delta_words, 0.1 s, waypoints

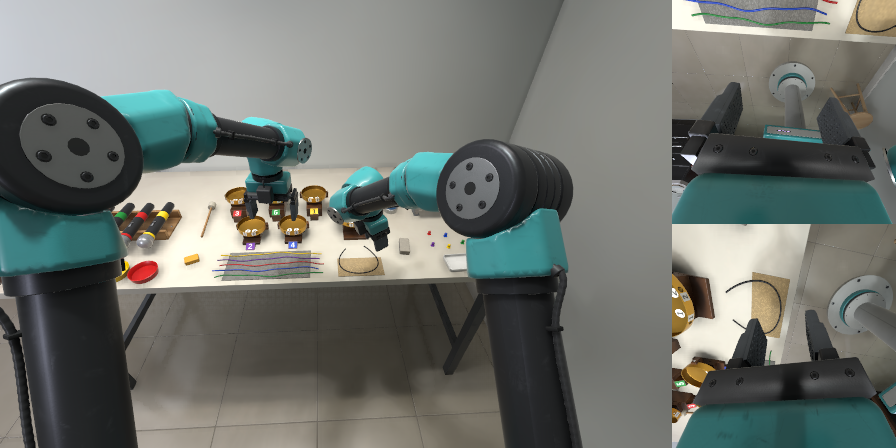R 115 553 621, 25 96 10, 39 -1 -92, 49. L -156 431 586, 0 100 0, 100 0 -8, 94. Camera 1513, 0 63 78, 100 0 0

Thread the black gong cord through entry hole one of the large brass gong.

R left 40 down 20 away 30 tipaway 2 ccw 23 tipright 3 close 6 L right 0
